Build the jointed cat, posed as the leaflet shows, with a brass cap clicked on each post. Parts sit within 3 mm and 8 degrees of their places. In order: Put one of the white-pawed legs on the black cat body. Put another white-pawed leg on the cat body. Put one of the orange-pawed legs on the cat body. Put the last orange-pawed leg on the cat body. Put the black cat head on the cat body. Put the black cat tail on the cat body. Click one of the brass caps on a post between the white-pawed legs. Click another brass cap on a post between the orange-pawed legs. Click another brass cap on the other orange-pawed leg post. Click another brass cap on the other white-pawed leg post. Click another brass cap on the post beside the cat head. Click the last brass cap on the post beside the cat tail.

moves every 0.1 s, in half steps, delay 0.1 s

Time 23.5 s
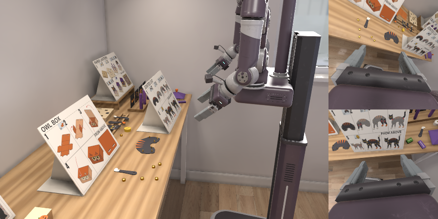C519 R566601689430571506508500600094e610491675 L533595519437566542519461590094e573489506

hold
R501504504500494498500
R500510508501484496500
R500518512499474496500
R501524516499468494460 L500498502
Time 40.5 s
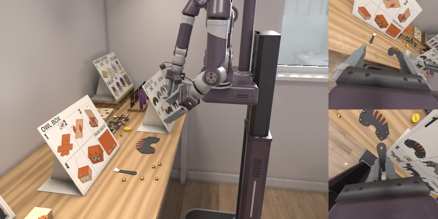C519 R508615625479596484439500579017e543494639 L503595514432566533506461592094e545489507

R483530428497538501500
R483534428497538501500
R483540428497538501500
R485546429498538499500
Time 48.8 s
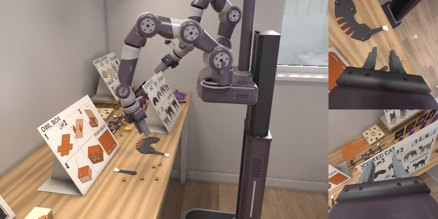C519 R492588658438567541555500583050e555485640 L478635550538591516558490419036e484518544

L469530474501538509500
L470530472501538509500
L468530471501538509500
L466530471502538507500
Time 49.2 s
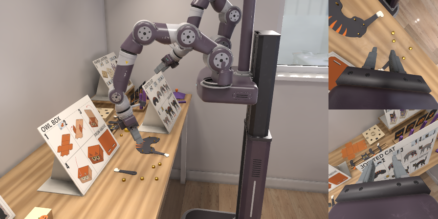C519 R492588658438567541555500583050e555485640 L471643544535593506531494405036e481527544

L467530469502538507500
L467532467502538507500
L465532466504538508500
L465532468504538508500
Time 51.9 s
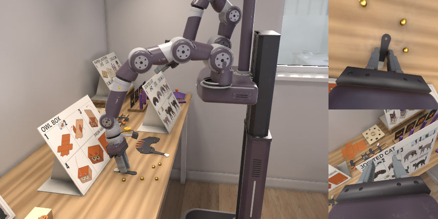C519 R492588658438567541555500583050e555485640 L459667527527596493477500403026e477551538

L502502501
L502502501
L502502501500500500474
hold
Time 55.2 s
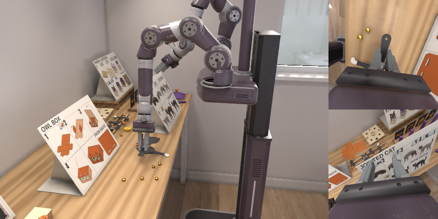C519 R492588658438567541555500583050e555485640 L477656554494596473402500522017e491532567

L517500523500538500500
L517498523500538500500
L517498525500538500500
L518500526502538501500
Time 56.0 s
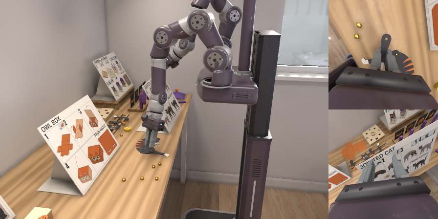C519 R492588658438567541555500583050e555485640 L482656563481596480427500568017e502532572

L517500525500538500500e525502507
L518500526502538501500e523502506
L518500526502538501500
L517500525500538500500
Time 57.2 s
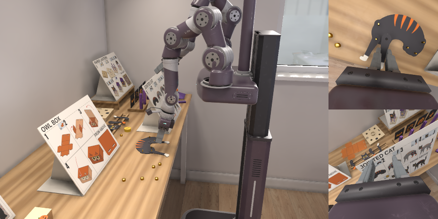C519 R492588658438567541555500583050e555485640 L493658580472596501503500600017e513533577

L509530512501516498500
L502522505502506501500
hold
hold
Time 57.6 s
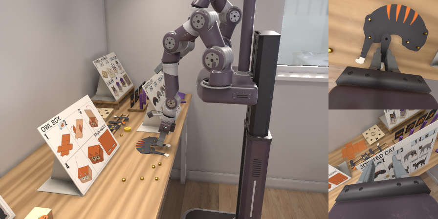C519 R492588658438567541555500583050e555485640 L494663582473596504513499599017e512538579

hold
L503498499
hold
L499500497500502500500
L496502492
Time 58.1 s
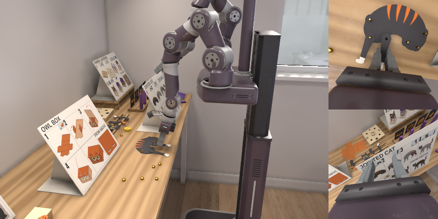C519 R492588658438567541555500583050e555485640 L494663582473596504513499599017e512538579

L495504490
L497504490
L498504493
L501504496
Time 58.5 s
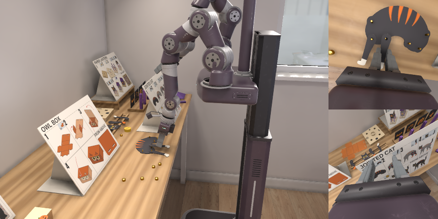C519 R492588658438567541555500583050e555485640 L493664581473596505514499599017e511539577

L501506498
L502508501
L500508500
L501506498
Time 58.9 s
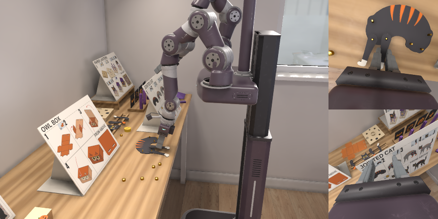C519 R492588658438567541555500583050e555485640 L493666581473596505514499599017e511541577

L503506499
L502504501
L500502500
hold
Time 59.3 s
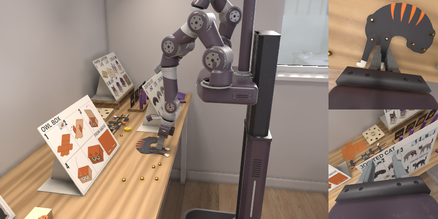C519 R492588658438567541555500583050e555485640 L493667580473596505514499599017e511542577

hold
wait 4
Le508500496
hold
hold
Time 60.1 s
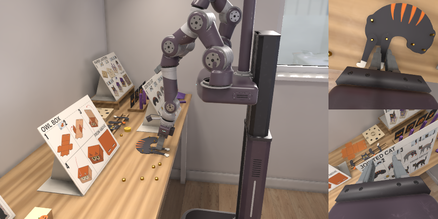C519 R492588658438567541555500583050e555485640 L493667580473596505514499599017e511542577

hold
L501500498500500500510
L501500498500500500508
hold
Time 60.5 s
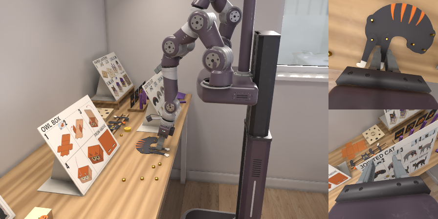C519 R492588658438567541555500583050e556485640 L493667580473596505514499599027e511542576

hold
R498498499 L503494499
R477500500497494497500 L503476499
R451500501494486492500 L501452498496502499500
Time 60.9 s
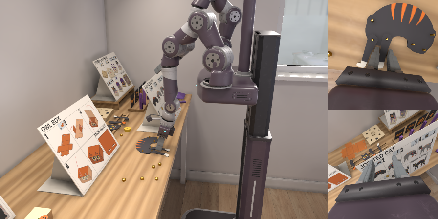C519 R492588658438567541555500583050e555485640 L493667580473596505514499599025e511542576

R421500501492476487500 L494426492488504492500
R402500501492470482485 L490410486483508483525
R395500503492470480500 L491408484487512476500
R397500503492470480500 L489412483493514472500
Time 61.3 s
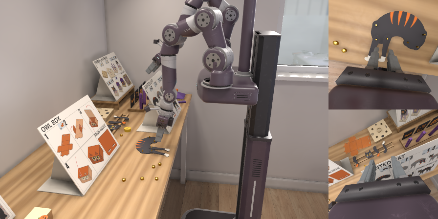C519 R477589659440575529542499591035e548486643 L492653578478598499517505598042e510527576

R399516502492470482500 L488412485503516474500
R406538502493472483500 L490412488515518476500
R419562501497476486500 L489416490525518483500e519432430
R434582500498480489500 L489420490530516494500e547448430
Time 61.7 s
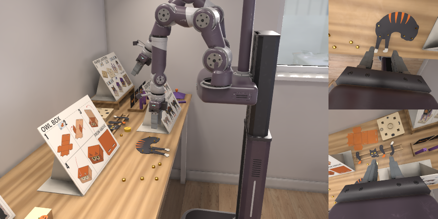C519 R456594660448584513523499597035e528489648 L489634576496600503529499596050e505508570

R449592501498484493500 L489426494531514503500
R457598502498486493500 L489430496530514511500
R463602502499488496500 L486436497530512517500
R465606502499490496500 L484440496526512522500
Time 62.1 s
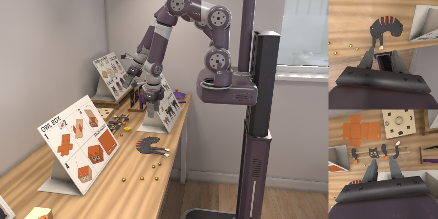C519 R444614660454589505511500599035e511505652 L487618574496597524540479589050e517499556

R466608500499490496500 L482444496522510527500e556484473
R468608501499490496500 L482446496521508531500e543480479
R468608501499492496500e461608507 L482448496518506534500e531474484
R470604502501492496500 L482450496512504536500
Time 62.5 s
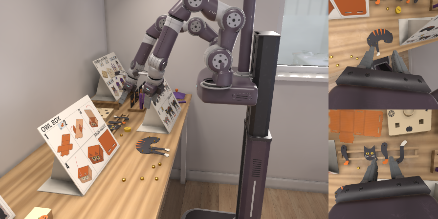C519 R437637661458591501503500600035e500526654 L483606573481589541551473582050e530495550

R478586501501494498500 L485452495508504537500
R487564500500496500500 L486454493504502537500
R492534499 L486454493502500537500
R496512499 L486458491500500536500
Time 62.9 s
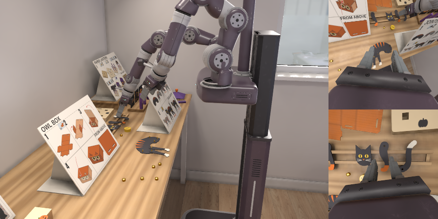C519 R433656661461592500499500600035e494545655 L479596572460579547559483579050e535489548

L488464492497498533500
R500498500 L492470493495498526500
L495482496496498516500
hold
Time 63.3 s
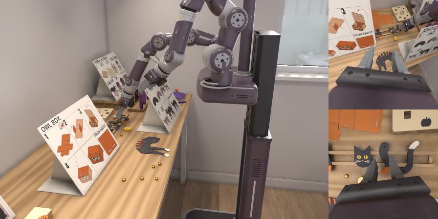C519 R432658661461592500499500600035e494547655 L477589570443568545561499579050e538486548

hold
hold
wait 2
L504498501
R503498499
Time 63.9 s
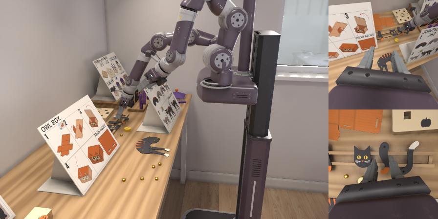C519 R432658661461592500499500600035e494547655 L476588570440567544560501580050e538486548

L504498501
hold
hold
R507510505
R509522510500498500500
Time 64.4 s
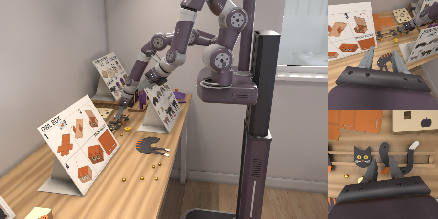C519 R432658661461592500499500600035e494547655 L476588570440567544560501580050e538485548

R509526512
R506520508
R503512503500500500500
R502508501500500500490
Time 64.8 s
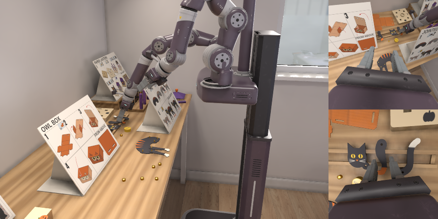C519 R434663663461592499498500600035e495552656 L476588570440567544560501580050e538485548

R503506499
R502504501
R502502501
R502502501
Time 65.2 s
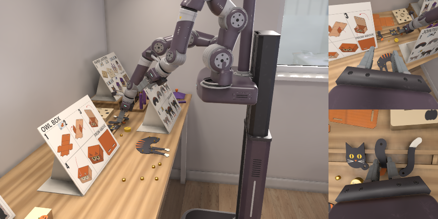C519 R434665663461592499498500600025e495553656 L476588570440567544560501580050e538485548

R503502499
R503502499
hold
hold
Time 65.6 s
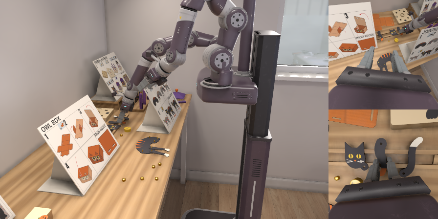C519 R434666663461592499498500600025e495554656 L476588570440567544560501580050e538485548

hold
R502498501500500500475
hold
hold
hold
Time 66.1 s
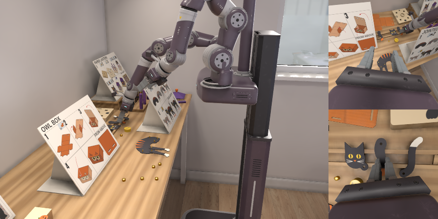C519 R434666663461592499498500600015e495554656 L476588570440567544560501580050e538485548

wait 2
R503474499
R503446499
R504414499
R506396500
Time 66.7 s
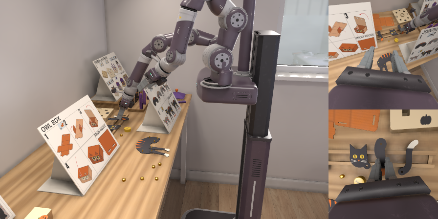C519 R433658663461592499498500600015e495549656 L476588570440567544560501580050e538485548

R506386500
R506384500
R506384500
R508384501
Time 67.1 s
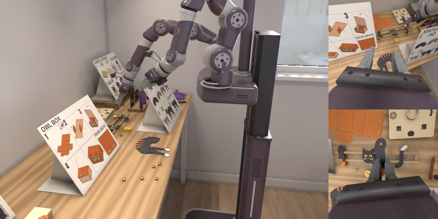C519 R433632663460592499498500600015e499523656 L476588570440567544560501580050e538485548

R518388502
R533392503
R553400506
R573412509
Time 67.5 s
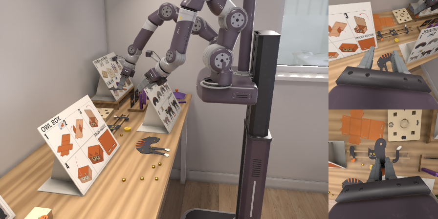C519 R437612663460592499498500600015e505509655 L476588570441567544560501580050e538485548

R590428509
R602442507
R609456505
R612466502
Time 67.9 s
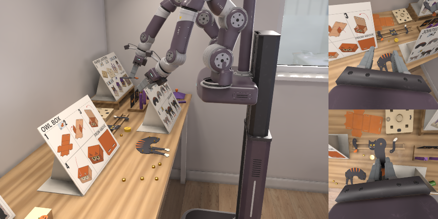C519 R456597665460592499498500600015e521491655 L476588570441567544560501580050e538485548

R615474493
R617480482
R611488468
R607496451
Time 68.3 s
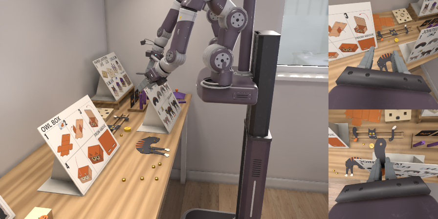C519 R479591662460592500498500600015e539482652 L476588570441567544560501580050e538485548

R591502431
R573506414
R555512401
R538518395
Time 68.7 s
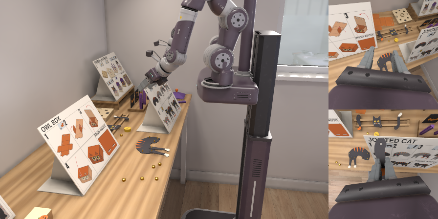C519 R496591647460592500498499600015e554479645 L477588570440567544560501580050e538485548

R523524389
R513528388
R506536389
R500544394
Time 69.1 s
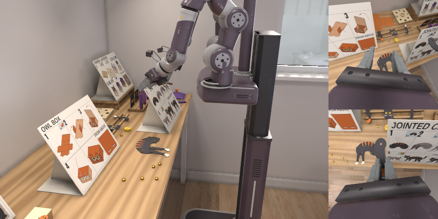C519 R500597624461592501498498600015e552480637 L477588570440567544560501580050e538485548

R497556401
R497570414
R497586431e463576438 Le496500499
R499598451
